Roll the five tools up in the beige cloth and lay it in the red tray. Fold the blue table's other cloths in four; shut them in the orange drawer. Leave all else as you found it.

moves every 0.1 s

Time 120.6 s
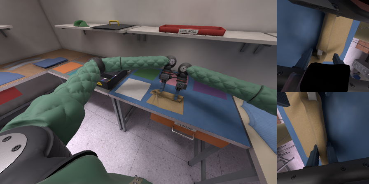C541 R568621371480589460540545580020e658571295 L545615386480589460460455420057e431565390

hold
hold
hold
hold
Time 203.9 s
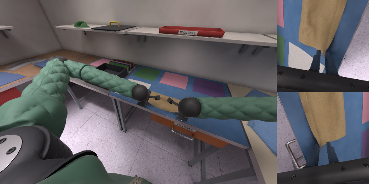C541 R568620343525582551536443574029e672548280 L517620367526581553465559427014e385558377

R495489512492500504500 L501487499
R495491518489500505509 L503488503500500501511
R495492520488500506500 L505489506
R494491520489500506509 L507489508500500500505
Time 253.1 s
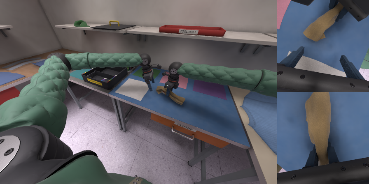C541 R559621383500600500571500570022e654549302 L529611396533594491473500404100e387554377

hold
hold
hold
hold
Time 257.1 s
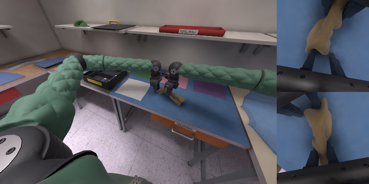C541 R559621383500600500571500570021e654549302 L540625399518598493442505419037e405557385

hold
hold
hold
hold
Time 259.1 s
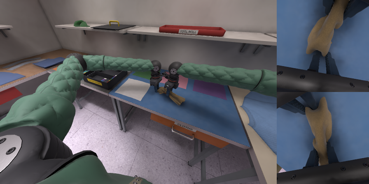C541 R559621383500600500571500570021e654549302 L540625399518598493441505419017e405557385

L501499499500500500494
L501498499
hold
L501498499500500501497
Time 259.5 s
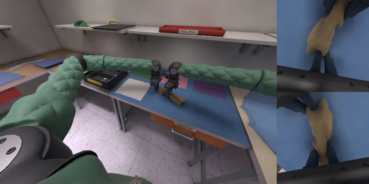C541 R559621383500600500571500570021e654549302 L540625399518598493441505419011e406557385

L501498499500500501497
L501499500
hold
hold
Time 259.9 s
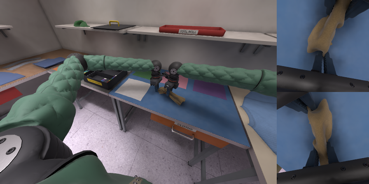C541 R559621383500600500571500570021e654549302 L540626400517598493441505419007e406557385

hold
L501498499
hold
hold
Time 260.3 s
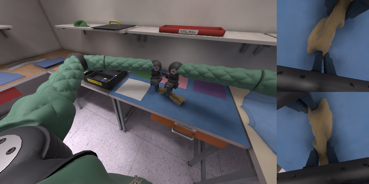C541 R559621383500600500571500570021e654549302 L540625400517598493441505419007e406557385

hold
hold
hold
hold
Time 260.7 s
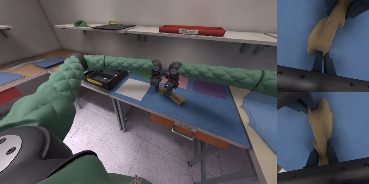C541 R559621383500600500571500570021e654549302 L540625400517598493441505419007e406557385

hold
hold
hold
hold
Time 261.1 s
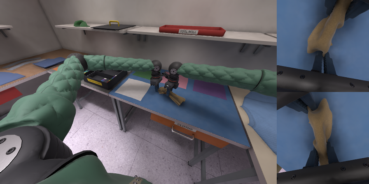C541 R559621383500600500571500570021e654549302 L540625400517598493441505419007e406557385

hold
hold
hold
hold
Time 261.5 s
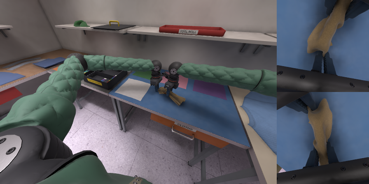C541 R559621383500600500571500570021e654549302 L540625400517598493441505419007e406557385

hold
hold
hold
hold
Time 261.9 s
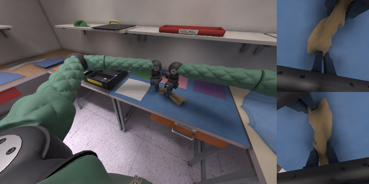C541 R559621383500600500571500570021e654549302 L540625400517598493441505419007e406557385

hold
hold
hold
hold
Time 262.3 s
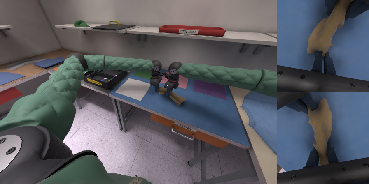C541 R559621383500600500571500570021e654549302 L540625400517598493441505419007e406557385

hold
hold
hold
hold
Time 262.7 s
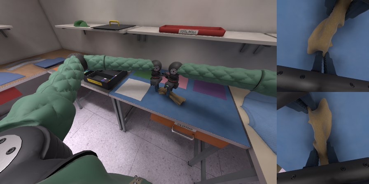C541 R559621383500600500571500570021e654549302 L540625400517598493441505419007e406557385

hold
hold
hold
hold
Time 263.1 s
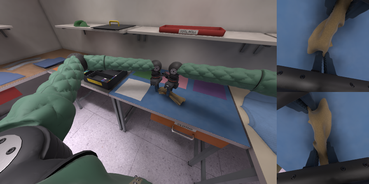C541 R559621383500600500571500570021e654549302 L540625400517598493441505419007e406557385

hold
hold
hold
hold
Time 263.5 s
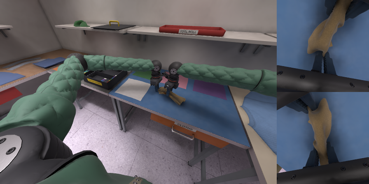C541 R559621383500600500571500570021e654549302 L540625400517598493441505419007e406557385

hold
hold
hold
hold
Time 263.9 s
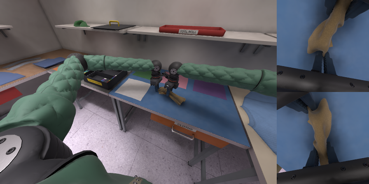C541 R559621383500600500571500570021e654549302 L540625400517598493441505419007e406557385

hold
hold
hold
hold
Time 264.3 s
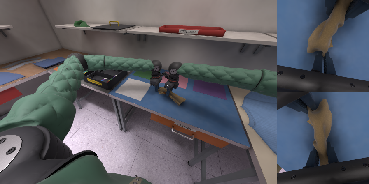C541 R559621383500600500571500570021e654549302 L540625400517598493441505419007e406557385

hold
hold
hold
hold
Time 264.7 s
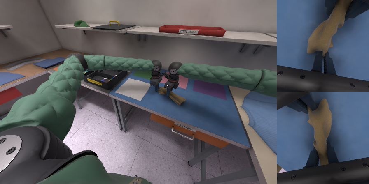C541 R559621383500600500571500570021e654549302 L540625400517598493441505419007e406557385

hold
hold
hold
hold
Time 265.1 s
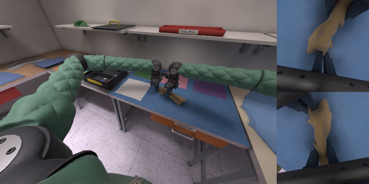C541 R559621383500600500571500570021e654549302 L540625400517598493441505419007e406557385

hold
hold
hold
hold
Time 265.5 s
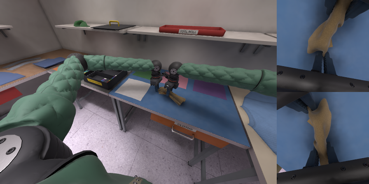C541 R559621383500600500571500570021e654549302 L540625400517598493441505419007e406557385

hold
hold
L499498500
L497497501
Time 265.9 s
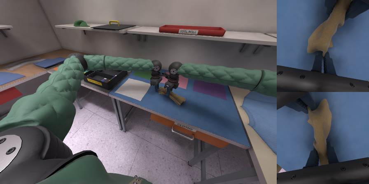C541 R559621383500600500571500570021e654549302 L540625400517598493441505419007e406557385

L495497502
L494497503
L494497504
L494496504
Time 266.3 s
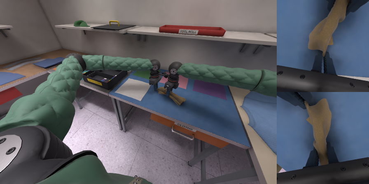C541 R559621383500600500571500570021e654549302 L538625401518598493441505419007e404557384

L494496504
L495497503e499498500
L496497502e500500500
L497497501e503502501
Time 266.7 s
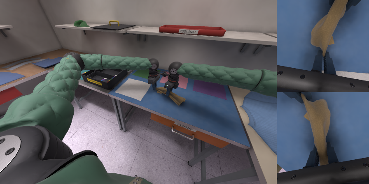C541 R559622383500600500571500570021e654549302 L536624403518598493441505419007e402556384

Re497502503
hold
hold
hold
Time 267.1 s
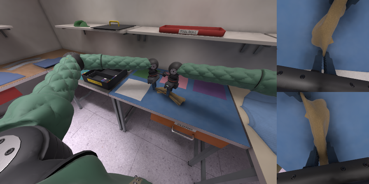C541 R559622383500600500571500570021e654548302 L535624403518598493441505419007e402555384

hold
hold
hold
hold
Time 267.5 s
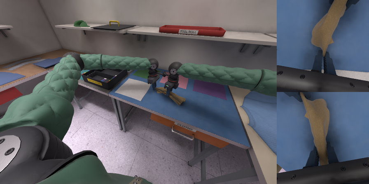C541 R559621383500600500571500570021e654548302 L535624403518598493441505419007e402555384

hold
hold
hold
hold
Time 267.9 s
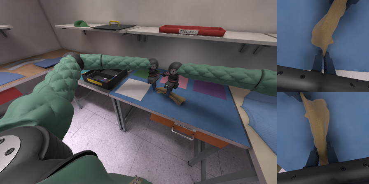C541 R559621383500600500571500570021e654548302 L535624403518598493441505419007e402555384

R501501499 L500499499
R501503499 L500500499
R501506498
R500507498 L500500499
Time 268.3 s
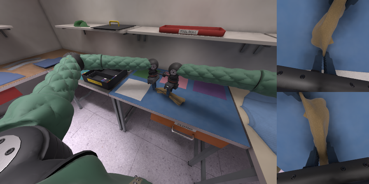C541 R559623383500600500571500570021e654549302 L535624403518598493441505419007e402555384

R500507498
R500508499500500500511
hold
L501499499
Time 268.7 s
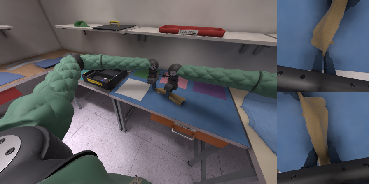C541 R559625384501600500571499570032e654550302 L535625404517598493441505419007e402556384

hold
R500498498500500501516
hold
hold
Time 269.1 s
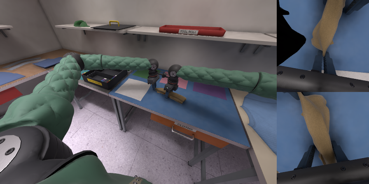C541 R559626383500600500571500570048e654551302 L535625403517598493441505419007e402556384

R500494499
R500489499500500500504 L500499499
R500483499
R501480499500500500503
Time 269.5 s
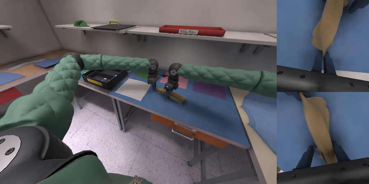C541 R559622383500600500571500570052e654549301 L535625403517598493441505419007e402556384

R501479499
R500480498500500500503e497490502
R500481499e496491503
R500482499
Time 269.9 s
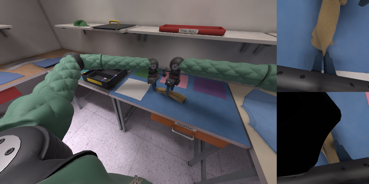C541 R559613383500600500571500570058e654543301 L535624403517598493441505419007e402555384

R501486499
R501491498
hold
R500497499500500500503
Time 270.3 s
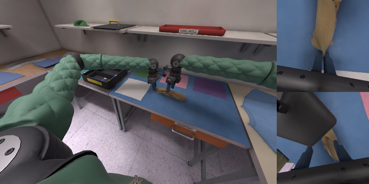C541 R559609383500600500571500570058e654542301 L535624403517598493441505419007e402555384

hold
hold
hold
hold
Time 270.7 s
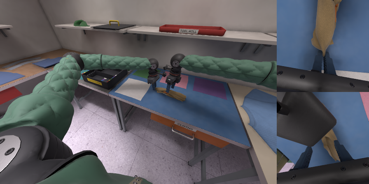C541 R559609383500600500571500570061e654542301 L535624403517598493441505419007e402555384

R497500499502498502492
R493502499504497504480
R489504499506495507500
R486504500507493509480
